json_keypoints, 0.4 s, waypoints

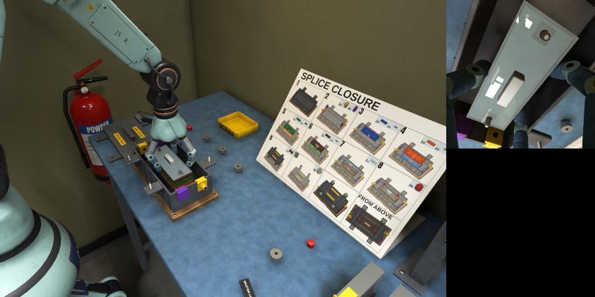R 366 -5 74, 0 0 -100, 100 0 0, 71, tips 0 -45 148, 37 21 147, -37 21 146. Base. Camera 121 -600 581, 46 66 -60, 81 -59 -2
{"arm": {"points": [366.5, -5.0, 194.1, 320.5, -4.7, 74.4, 411.3, -4.7, 73.9], "thumb": [0.0, -45.3, 147.6], "index": [36.5, 21.5, 146.7], "middle": [-36.7, 21.5, 146.4]}, "base": [0.0, 0.0, 0.000]}

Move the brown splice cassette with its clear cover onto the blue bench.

{"arm": {"points": [366.5, -5.0, 204.2, 328.1, -4.7, 84.3, 404.0, -4.8, 84.0], "thumb": [0.0, -31.2, 145.3], "index": [30.5, 10.7, 144.8], "middle": [-30.6, 10.6, 144.5]}, "base": [-0.1, -0.1, 0.000]}
